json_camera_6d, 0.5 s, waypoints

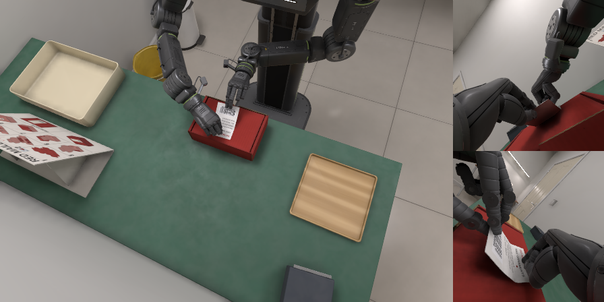R -23 -64 871, 36 60 71, 57 47 -68, 0, tips 17 37 68, 14 41 105, 5 37 62, -9 34 56, -19 33 50. L 8 -150 867, -26 93 25, 19 -20 96, 0, tips 12 -32 104, 18 -40 105, 5 -41 104, -8 -36 47, -18 -35 43. Base. Camera 869, -9 -35 -93
{"right": {"position": [-0.023, -0.064, 0.871], "rotation": [0.739, -0.651, 0.172, 0.568, 0.467, -0.678], "gripper": 0.000, "thumb": [0.017, 0.037, 0.068], "index": [0.014, 0.041, 0.105], "middle": [0.005, 0.037, 0.062], "ring": [-0.009, 0.034, 0.056], "little": [-0.019, 0.033, 0.050]}, "left": {"position": [0.008, -0.150, 0.867], "rotation": [-0.947, -0.295, 0.124, 0.189, -0.202, 0.961], "gripper": 0.000, "thumb": [0.012, -0.032, 0.104], "index": [0.018, -0.040, 0.105], "middle": [0.005, -0.041, 0.104], "ring": [-0.008, -0.036, 0.047], "little": [-0.018, -0.035, 0.043]}, "base": [0.000, 0.000, 0.000]}

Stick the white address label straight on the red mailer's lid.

{"right": {"position": [-0.022, -0.062, 0.879], "rotation": [0.739, -0.652, 0.170, 0.571, 0.471, -0.673], "gripper": 0.000, "thumb": [0.018, 0.037, 0.068], "index": [0.014, 0.040, 0.105], "middle": [0.005, 0.036, 0.062], "ring": [-0.008, 0.034, 0.056], "little": [-0.019, 0.033, 0.050]}, "left": {"position": [0.008, -0.150, 0.867], "rotation": [-0.947, -0.295, 0.124, 0.189, -0.203, 0.961], "gripper": 0.000, "thumb": [0.014, -0.042, 0.100], "index": [0.017, -0.034, 0.103], "middle": [0.004, -0.037, 0.102], "ring": [-0.008, -0.035, 0.047], "little": [-0.018, -0.035, 0.043]}, "base": [0.000, 0.000, 0.000]}
